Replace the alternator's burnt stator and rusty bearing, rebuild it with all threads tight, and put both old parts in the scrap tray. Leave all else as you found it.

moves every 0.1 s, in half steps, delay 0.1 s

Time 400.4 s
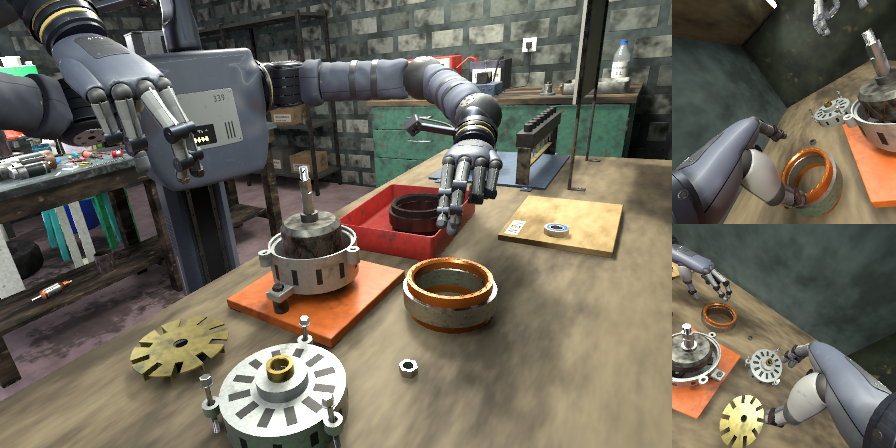C522 R453523360506600507579500439068t515508626i523592626m506592625r490540565l479539559e350489378 L534556385477586454525551582084t515503624i523405627m506402625r490460566l479461560e548516504

R549528501508502493500r500500501l500500501 L495478487494490513500t500491502i500496499m500503501r500500499l500500499
R552528503507504491500 L498482488494490513500t499500500i500494498m500501500r499500500l501500500
R552530503507504491500 L498482488495490510500i500497498l501500500
R552530503510502492500 L500482489495488510500i501497498m500499500
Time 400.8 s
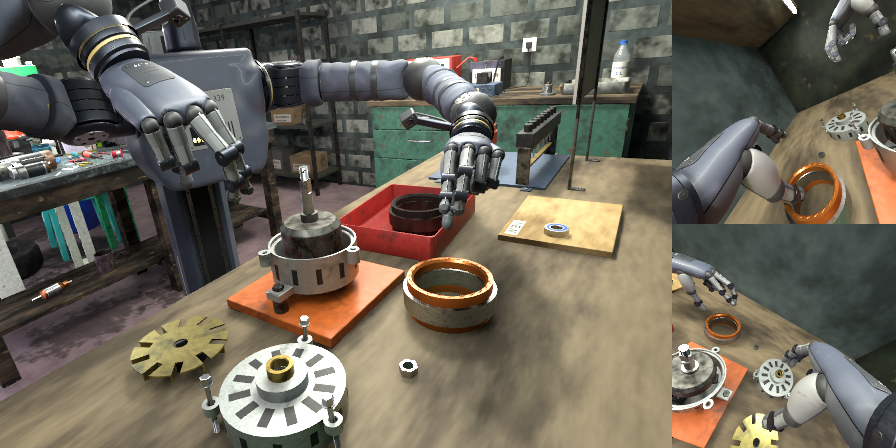C522 R464529361511599512578499437083t515498625i523596626m506596625r490540566l479539560e358490375 L533551382473581448513557581081t515500625i523403627m506405625r490460566l479461559e548517504

R552528503510502492500e540504492 L498482490495488510500t500502500
R551528501507502491500 L500484489496488512500
R551528501507502491500 L503484490496488512500i500496498r501500500
R552530503508502493500 L501484491496488512500t500494501i500494499m500503500
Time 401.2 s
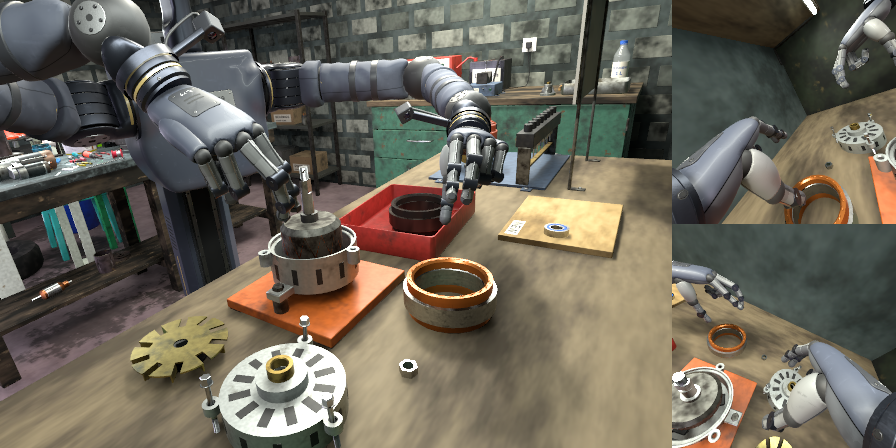C522 R476535362517597519577499436083t515497625i523596626m506596625r490540566l479539560e367492373 L533547379471576442501560580084t515503624i524405627m506404625r490460566l479461559e548516504

R552530503508504493500 L502488493498488511500t501478501i500502501m500511500r500499498l500500498
R552530503509504490500 L504488494499488509500t502461497i499513502m500519498r500500497l500500497
R552530503509502490500 L504488494499488509500t502462494i499519502m500518498r500500497
R552530503508502493500 L504490494498488511500t499522499i500496497m500489500r500500502l500500502
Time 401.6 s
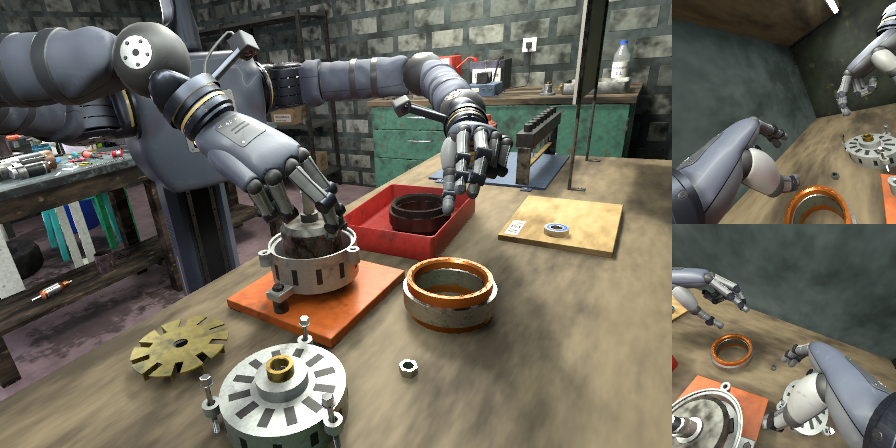C522 R488542362523594525575499434083t515497625i523596626m506596625r490540566l479539560e376496371 L534544378471573438489561578043t516473624i523412629m506419624r490460564l479461557e548514504

R551530501508502493500e542514498 L504492494498488511500r500500502l500500502
R552530503507504491500 L505494496500488511500i501488497r500500502
R552530503507504491500 L505492496502488510500m500495500l500500501
R552530503510502492500 L505494496502486510500
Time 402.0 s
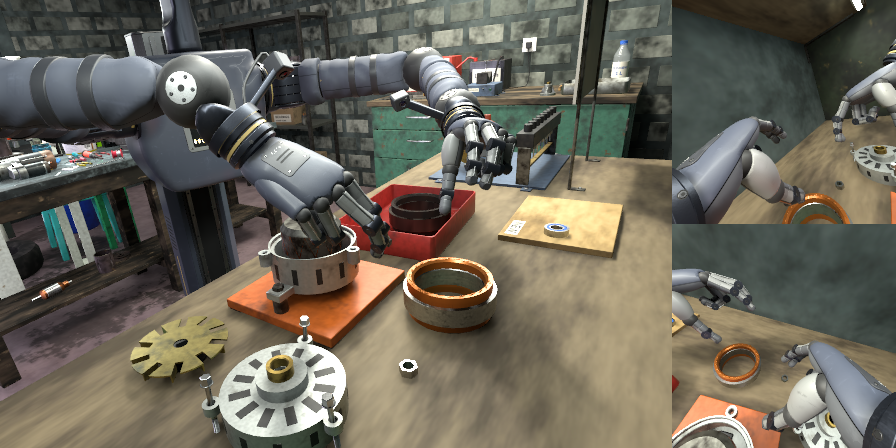C522 R499548363529591531574499433083t515497625i523596626m506596625r490540566l479539560e385500370 L535543376470570435476560576082t515501625i523404625m506405625r490460565l479461559e548512504

R560532502511502490500 L507494495503484514500
R573542501511504490500 L512498498504480518500
R571542502511504490500 L515500501505476519500
R554530504509504490500 L514506503507474521500
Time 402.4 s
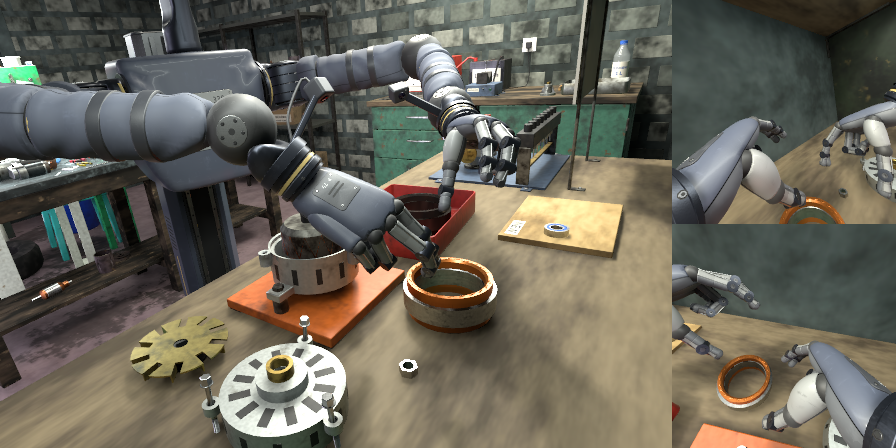C522 R514557364536586538573500431083t515497625i523596626m506596625r490540566l479539560e397507371 L537542376471568433459555573084t515503624i524404625m506404625r490460566l478461560e547505503

R530516502e528512507 L511510507511474519500e494470494
R510506498e512500504 L510514509513476519500e490462491
Re503498501 L509518514515476518500e488458490
L508520516515476518500e488464491
